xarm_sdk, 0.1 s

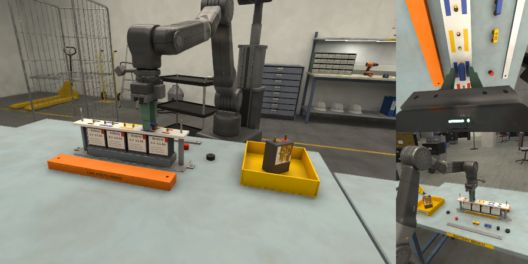R 633 74 122, -1 0 -100, -92 -40 1, 32. Base. Camera 1039 566 321, -75 -58 -33, -62 78 3
arm.set_servo_cartesian([632.5, 74.5, 122.2, 179.7, 0.1, -66.4])
arm.set_gripper_position(244)
base.move(0.0, 0.0, 0.0)

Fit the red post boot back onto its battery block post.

arm.set_servo_cartesian([632.3, 74.9, 124.3, 179.8, 0.0, -66.4])
